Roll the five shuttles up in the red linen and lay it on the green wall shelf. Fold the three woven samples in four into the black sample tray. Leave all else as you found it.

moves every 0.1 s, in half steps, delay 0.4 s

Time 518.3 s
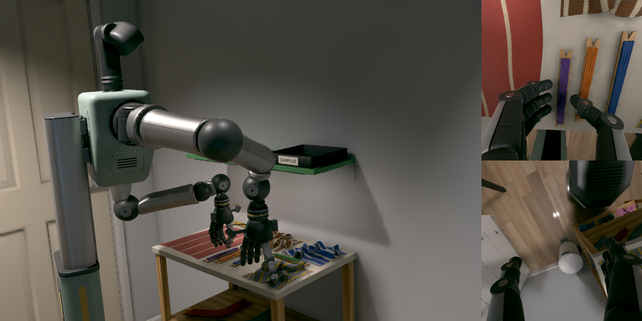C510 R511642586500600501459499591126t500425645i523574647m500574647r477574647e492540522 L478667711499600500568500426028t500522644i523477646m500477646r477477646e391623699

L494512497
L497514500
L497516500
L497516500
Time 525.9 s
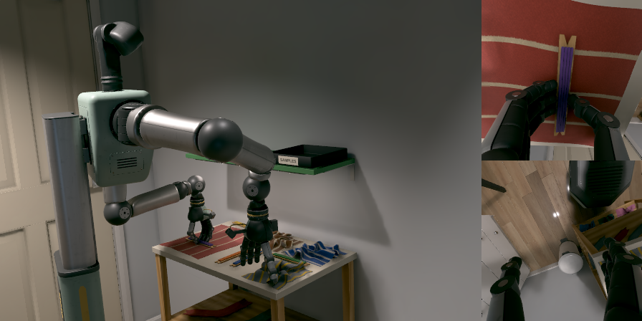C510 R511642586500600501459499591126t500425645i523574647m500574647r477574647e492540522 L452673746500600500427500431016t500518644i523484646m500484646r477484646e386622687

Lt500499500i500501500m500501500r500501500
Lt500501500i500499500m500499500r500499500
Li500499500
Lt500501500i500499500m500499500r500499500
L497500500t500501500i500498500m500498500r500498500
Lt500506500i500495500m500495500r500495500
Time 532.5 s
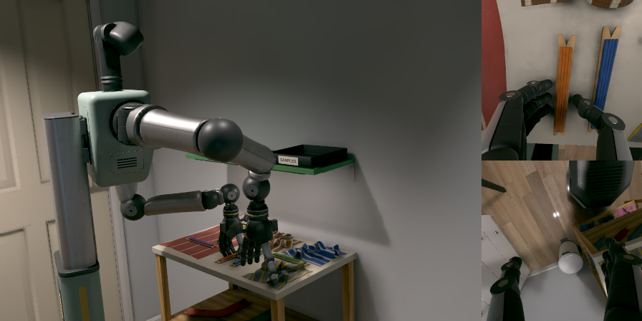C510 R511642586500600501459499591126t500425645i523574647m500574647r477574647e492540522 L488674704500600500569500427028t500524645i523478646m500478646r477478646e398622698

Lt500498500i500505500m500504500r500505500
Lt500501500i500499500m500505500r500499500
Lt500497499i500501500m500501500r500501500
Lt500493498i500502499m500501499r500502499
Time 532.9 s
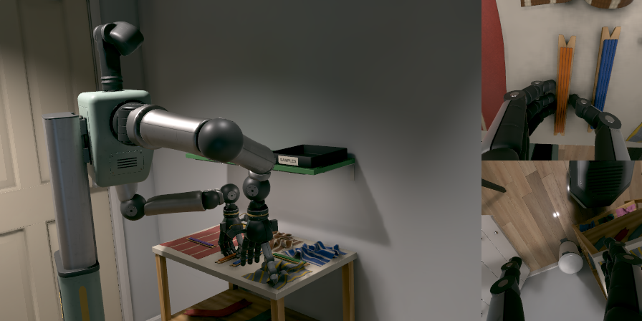C510 R511642586500600501459499591126t500425645i523574647m500574647r477574647e492540522 L488674704500600500569500427020t500520645i523483647m500482646r477483647e398622698

Lt500490497i500504499m500502499r500504499
Lt500490497i500505499m500503499
Lm500504499r500505499
Li500505498
Lr500505498
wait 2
L497496500
L497492500
L497486500
L497484500
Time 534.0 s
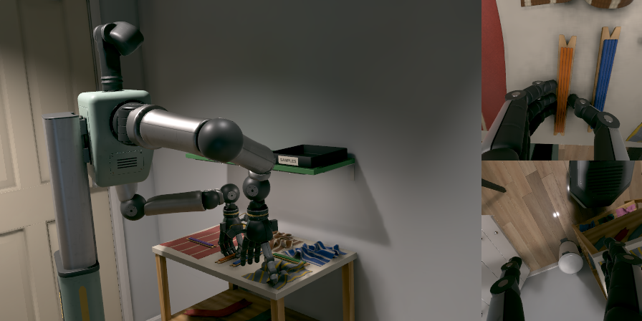C510 R511642586500600501459499591126t500425645i523574647m500574647r477574647e492540522 L488674704500600500569500427018t500519645i523484646m500483647r477484646e398622698

L496482502
L497480503500502500500
L495482506500506500500
L491484510500512500500
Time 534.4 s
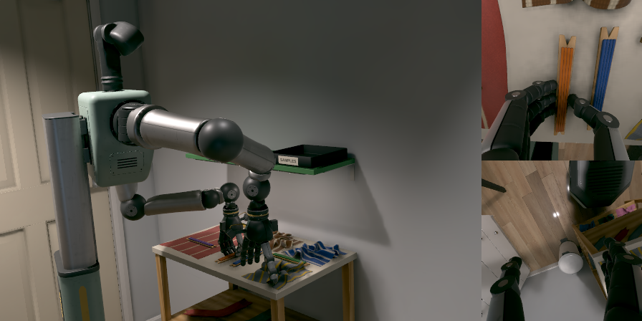C510 R511642586500600501459499591126t500425645i523574647m500574647r477574647e492540522 L488672704500600500569500427016t500518645i523484646m500484646r477484646e398622698

L485480516500518500500
L483476522500524500500
L480482525500528500500
L479488527500532500500
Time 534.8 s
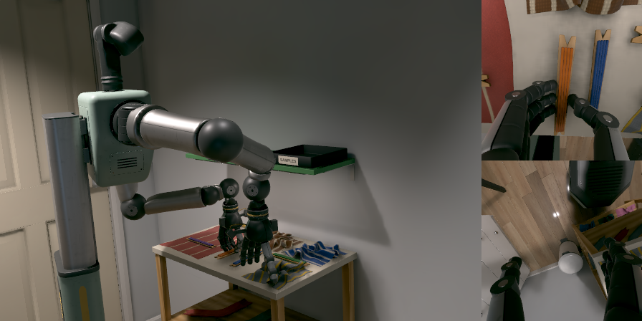C510 R511642586500600501459499591126t500425645i523574647m500574647r477574647e492540522 L487669704500600500566500425016t500518645i523484646m500484646r477484646e398622699

L477494528500532500500
L478498531500532500500
L476498532500532500500
L476500532500532500500e492502485
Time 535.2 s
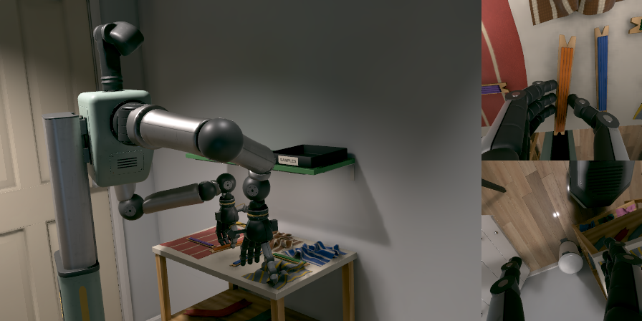C510 R511642586500600501459499591126t500425645i523574647m500574647r477574647e492540522 L484665709500600500551500414016t500518645i523484646m500484646r477484646e395622699

L478500534500530500500m500504498r500504499
L478498534500530500500
L476498532500532500500
L478500534500532500500
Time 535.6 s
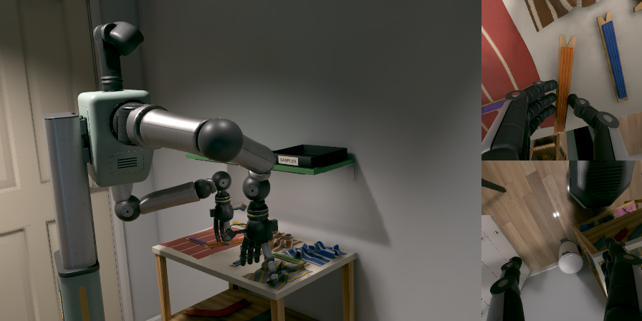C510 R511642586500600501459499591126t500425645i523574647m500574647r477574647e492540522 L479664716500600500528500404016t500518645i523484646m500484646r477484646e392623696

L476500535500532500500
L476500535501532499500
L476500535501532499500
L475500537500532500500
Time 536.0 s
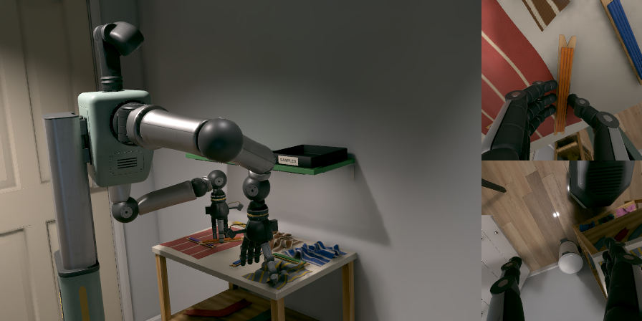C510 R511642586500600501459499591126t500425645i523574647m500574647r477574647e492540522 L474664723500600500504500400016t500518645i523484646m500484646r477484646e390623694

L475500537500532500500
L476500535500530500500
L475500537500530500500
L475498537501532501500
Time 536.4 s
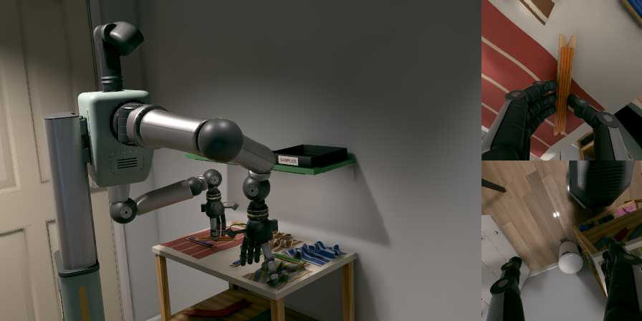C510 R511642586500600501459499591126t500425645i523574647m500574647r477574647e492540522 L469664731500600500479500402016t500518645i523484646m500484646r477484646e390623691

L475500537501532501500
L475502537500532500500
L471506538500532500500
L469508540500530500500
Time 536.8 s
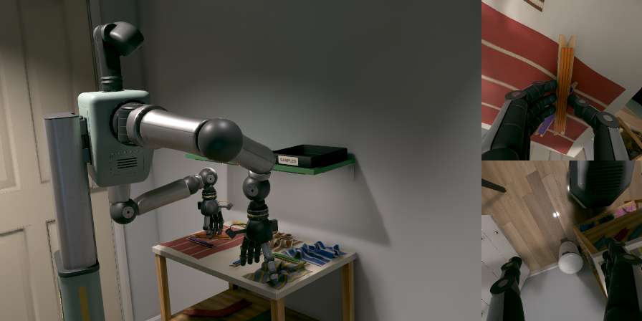C510 R511642586500600501459499591126t500425645i523574647m500574647r477574647e492540522 L464665739500600500457500410016t500518645i523484646m500484646r477484646e391623690

L475514531500526500500
L485520516501518499500
L493520507501510499500
L496516504
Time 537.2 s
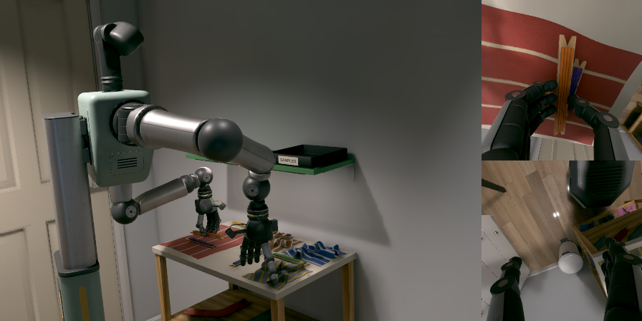C510 R511642586500600501459499591126t500425645i523574647m500574647r477574647e492540522 L459666747499600500436500423016t500518645i523484646m500484646r477484646e392623690

L496510502
hold
hold
hold
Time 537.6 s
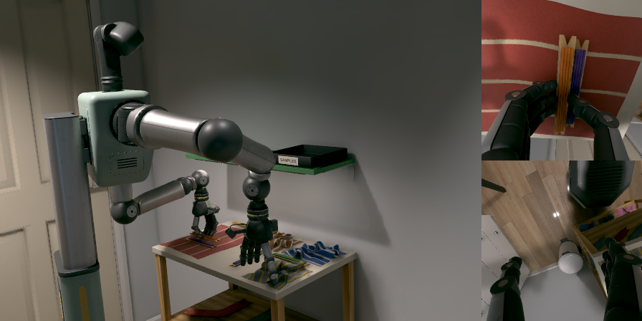C510 R511642586500600501459499591126t500425645i523574647m500574647r477574647e492540522 L456670750500600500427500432016t500518645i523484646m500484646r477484646e391623690

Lt500496499i500502500m500502500r500502500
Lt500501500i500501500m500501500r500501500
L499500501i500499500m500499500r500499500
hold
Lt500501500i500498500m500498500r500498500
hold
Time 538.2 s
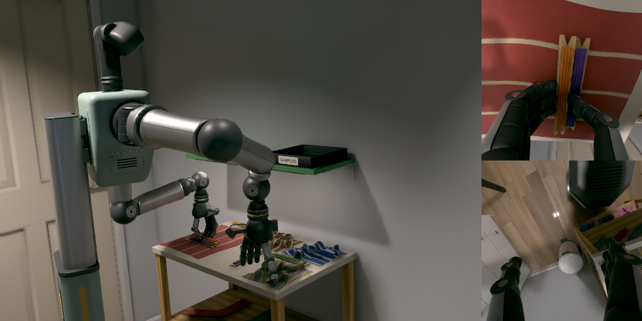C510 R511642586500600501459499591126t500425645i523574647m500574647r477574647e492540522 L456671751500600500427500431017t500518645i523484646m500484646r477484647e391623690

Lt500506500i500495500m500495500r500495500
Lt500506500i500494500m500495500r500494500
Lt500506500m500495500
Lt500505500
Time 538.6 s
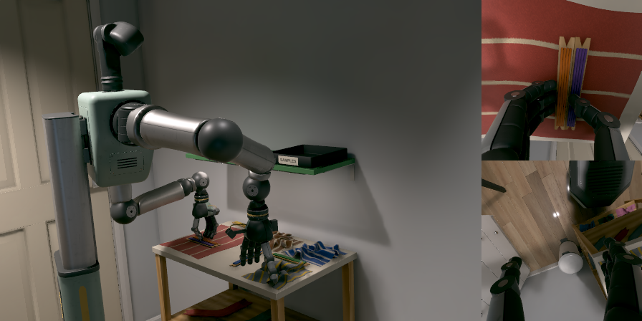C510 R511642586500600501459499591126t500425645i523574647m500574647r477574647e492540522 L456671751500600500427500431020t500520645i523482646m500482646r477482647e391623690

Lt500504500
hold
Lt500500499
Lt500499500
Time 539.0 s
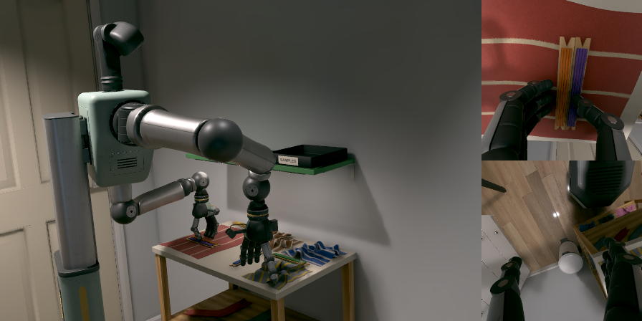C510 R511642586500600501459499591126t500425645i523574647m500574647r477574647e492540522 L456671751500600500427500431031t500525645i523477646m500477646r477477647e391623690

Lt500498500
hold
hold
L497486500
L497474497499498499500
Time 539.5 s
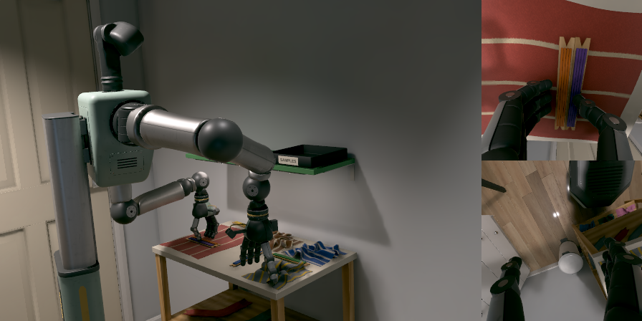C510 R511642586500600501459499591126t500425645i523574647m500574647r477574647e492540522 L456671751500600500427500431033t500527645i523476646m500476646r477476647e391623690

L501474490499490499500
L506480478499482501500
L518484462500476500500
L530488449500472500500
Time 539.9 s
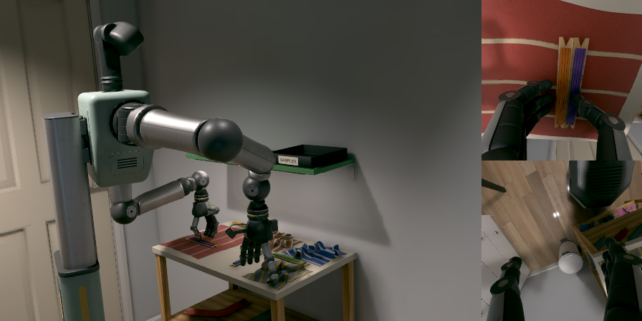C510 R511642586500600501459499591126t500425645i523574647m500574647r477574647e492540522 L456668750500600500428500431032t500526645i523476646m500476646r477476647e392623689

L533494449500468500500
L532498456500468500500
L531500460500468500500e506500505
L528498463499468499500e509500505
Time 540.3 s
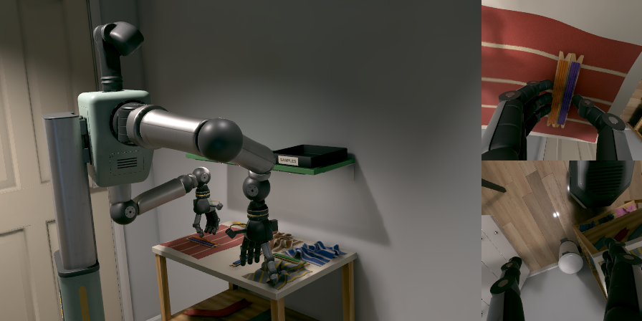C510 R511642586500600501459499591126t500425645i523574647m500574647r477574647e492540522 L460664742500600500441500420032t500525645i523476646m500476646r477476647e390623689

L526498465499468499500e506500508
L525500466500470500500
L525500466500470500500
L525500466499468499500
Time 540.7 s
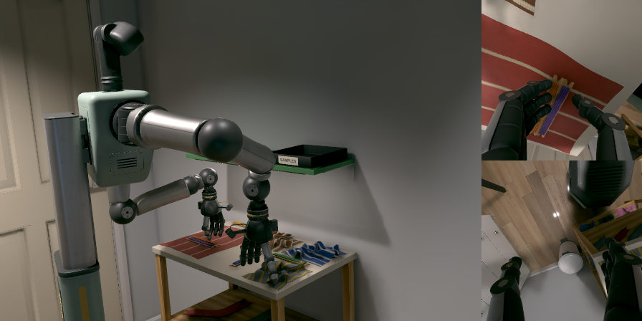C510 R511642586500600501459499591126t500425645i523574647m500574647r477574647e492541522 L467664733500600500462500407032t500525645i523476646m500476646r477476647e390623690

L525498469499468499500
L525498469500470500500
L524500470500470500500
L522500469500468500500
